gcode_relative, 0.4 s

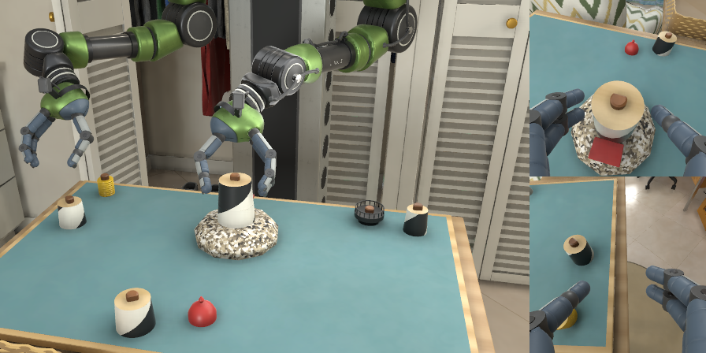R 456 -269 92, 69 14 -71, 20 -98 0, 62, tips 0 -40 146, 12 39 147, -12 39 147. L 478 106 107, 74 24 -63, 31 -95 -1, 74, tips 0 46 146, 12 -45 147, -12 -45 146. Base. Camera 1209 408 499, -85 -29 -43, -32 95 0

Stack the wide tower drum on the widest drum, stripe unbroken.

T2 G91 G1 X-4.9 Y-1.1 Z14.0 A0.0 B0.0 C0.0 S74.0
